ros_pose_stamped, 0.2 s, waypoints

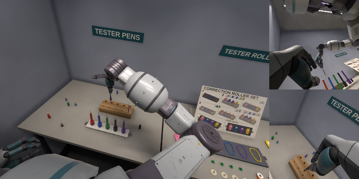R 680 -48 1104, 8 5 -100, 89 44 9, 0, tips 21 43 154, 25 64 155, 9 55 86. L 293 177 966, 78 -57 -26, -21 15 -97, 30, tips 22 -33 154, 30 -83 155, 6 -84 154. Base. Camera 74 -304 1598, 79 13 -60, 23 -97 8
right_pose: {position: {x: 0.6795, y: -0.0477, z: 1.1036}, orientation: {x: 0.528, y: 0.848, z: 0.041, w: 0.023}}
right_gripper: {position: 0.0000}
right_thumb: {thumb_x: 0.0210, thumb_y: 0.0428, thumb_z: 0.1536}
right_index: {index_x: 0.0253, index_y: 0.0640, index_z: 0.1548}
right_middle: {middle_x: 0.0089, middle_y: 0.0546, middle_z: 0.0856}
left_pose: {position: {x: 0.2929, y: 0.1774, z: 0.9660}, orientation: {x: -0.360, y: 0.708, z: -0.543, w: 0.273}}
left_gripper: {position: 0.0297}
left_thumb: {thumb_x: 0.0216, thumb_y: -0.0332, thumb_z: 0.1537}
left_index: {index_x: 0.0296, index_y: -0.0829, index_z: 0.1545}
left_middle: {middle_x: 0.0060, middle_y: -0.0835, middle_z: 0.1544}
base: {forward: 0.0000, left: 0.0000, turn_left: 0.000}

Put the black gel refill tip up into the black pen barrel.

right_pose: {position: {x: 0.5964, y: -0.1052, z: 1.1296}, orientation: {x: 0.528, y: 0.848, z: 0.038, w: 0.020}}
right_gripper: {position: 0.0005}
right_thumb: {thumb_x: 0.0216, thumb_y: 0.0494, thumb_z: 0.1520}
right_index: {index_x: 0.0258, index_y: 0.0625, index_z: 0.1541}
right_middle: {middle_x: 0.0088, middle_y: 0.0546, middle_z: 0.0854}
left_pose: {position: {x: 0.2929, y: 0.1769, z: 0.9659}, orientation: {x: -0.360, y: 0.708, z: -0.543, w: 0.273}}
left_gripper: {position: 0.0306}
left_thumb: {thumb_x: 0.0218, thumb_y: -0.0332, thumb_z: 0.1537}
left_index: {index_x: 0.0296, index_y: -0.0832, index_z: 0.1542}
left_middle: {middle_x: 0.0056, middle_y: -0.0835, middle_z: 0.1544}
base: {forward: 0.0000, left: -0.0007, turn_left: 0.001}
